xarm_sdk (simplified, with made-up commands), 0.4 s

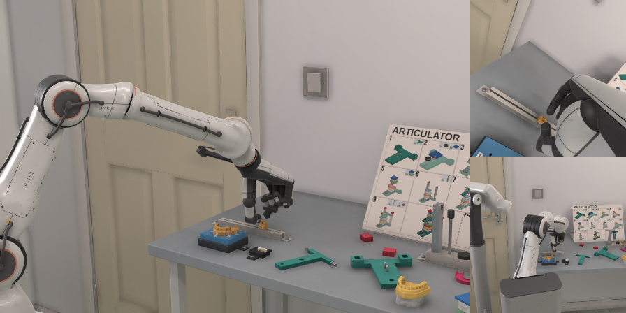R 659 -335 40, 3 0 -100, 98 -19 3, 8, tips 25 46 155, 25 88 157, 9 61 105, -14 57 94, -31 55 84. Base. Camera -1021 -1175 692, 85 47 -25, 48 -88 -2
arm.set_servo_cartesian([658.5, -335.2, 40.2, 178.0, -0.2, 79.1])
arm.set_gripper_position(49)
arm.move_thumb(24.5, 45.6, 154.7)
arm.move_index(24.8, 88.2, 156.7)
arm.move_middle(8.8, 61.2, 104.9)
arm.move_ring(-13.7, 57.1, 93.9)
arm.move_little(-30.5, 55.3, 84.3)
base.move(0.0, 0.0, 0.0)

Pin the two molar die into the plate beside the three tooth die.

arm.set_servo_cartesian([663.7, -335.3, 39.1, 178.0, -0.2, 79.1])
arm.set_gripper_position(48)
arm.move_thumb(24.6, 45.7, 154.7)
arm.move_index(24.5, 88.0, 156.2)
arm.move_middle(8.7, 61.6, 105.1)
arm.move_little(-30.3, 55.3, 84.3)
base.move(0.1, 0.0, 0.0)
